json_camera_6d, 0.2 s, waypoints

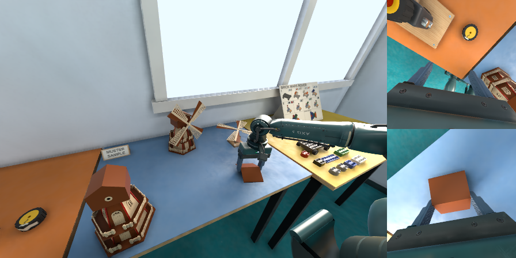R 241 167 559, 0 87 49, -100 3 -4, 81. L -469 191 226, 1 87 50, 73 -35 59, 87. Base. Camera 450, 0 -87 -50
{"right": {"position": [0.241, 0.167, 0.559], "rotation": [0.053, 0.491, -0.870, -0.999, 0.029, -0.044], "gripper": 0.081}, "left": {"position": [-0.469, 0.191, 0.226], "rotation": [-0.683, -0.360, 0.635, 0.730, -0.346, 0.589], "gripper": 0.087}, "base": [0.000, 0.000, 0.000]}

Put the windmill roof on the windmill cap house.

{"right": {"position": [0.239, 0.154, 0.551], "rotation": [0.061, 0.490, -0.869, -0.998, 0.033, -0.051], "gripper": 0.069}, "left": {"position": [-0.469, 0.191, 0.226], "rotation": [-0.683, -0.360, 0.635, 0.730, -0.346, 0.589], "gripper": 0.087}, "base": [0.000, 0.000, 0.000]}
